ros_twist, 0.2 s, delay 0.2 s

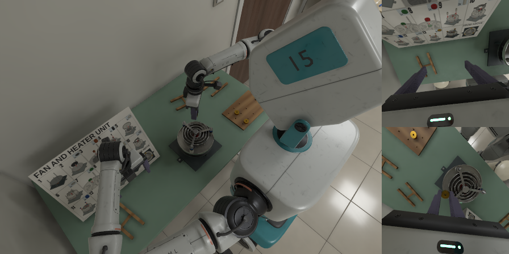R 444 -20 998, -1 0 -100, -53 85 0, 24. L 391 363 999, 0 0 -100, 0 -100 0, 124. Camera 59 388 1809, 37 -37 -85, -71 -71 0

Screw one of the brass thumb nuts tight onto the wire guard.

right_twist: {linear: {x: 0.017, y: 0.043, z: -0.038}, angular: {x: 0.00, y: 0.01, z: 0.14}}
right_gripper: {position: 0.000}
left_twist: {linear: {x: 0.000, y: 0.000, z: 0.000}, angular: {x: 0.00, y: 0.00, z: 0.00}}
left_gripper: {position: 0.124}
